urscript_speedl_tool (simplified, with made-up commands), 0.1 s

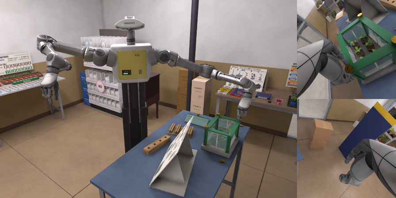R -546 410 1049, 0 100 0, -12 0 -99, 21, tips 14 24 134, 17 77 136, 7 47 80, -11 43 71. L 638 665 1272, 1 100 2, 55 -2 83, 16, tips 15 -28 134, 17 -74 136, 7 -47 70, -12 -46 62. Base. Camera 851, -1 37 93, 100 2 0

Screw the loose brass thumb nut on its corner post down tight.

right: speedl(in_tool([0.000, 0.000, 0.000, 0.00, 0.00, 0.00]), a=5)
right: rq_move(203)
right: set_thumb([0.000, 0.000, 0.000])
right: set_index([0.000, 0.000, 0.000])
right: set_middle([0.000, 0.000, 0.000])
right: set_ring([0.000, 0.000, 0.000])
left: speedl(in_tool([-0.002, 0.012, 0.002, -0.04, 0.00, -1.88]), a=5)
left: rq_move(213)
left: set_thumb([0.000, 0.000, 0.000])
left: set_index([-0.010, 0.010, -0.001])
left: set_middle([0.000, -0.003, 0.019])
left: set_ring([0.000, 0.007, 0.017])
set_base([0.000, 0.000, 0.00])
